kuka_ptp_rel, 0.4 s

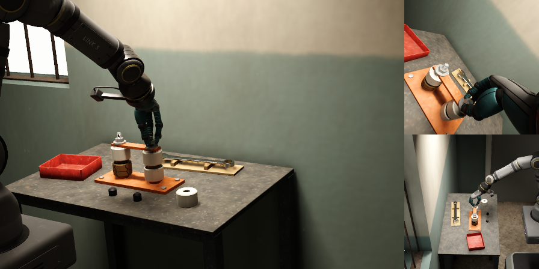R joints 27 12 16 117 28 19 -47, 502 -43 909, -1 -2 -100, 98 18 -1, 9, tips 14 29 104, 20 50 105, 4 51 106. Torso joints 492. Base. Camera -610 -860 1319, 82 50 -28, 51 -86 -6

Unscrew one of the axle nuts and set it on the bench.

PTP_REL {A1 6.76, A2 15.33, A3 5.56, A4 -20.16, A5 -6.54, A6 30.89, A7 -34.22}
GRIP(0.0)
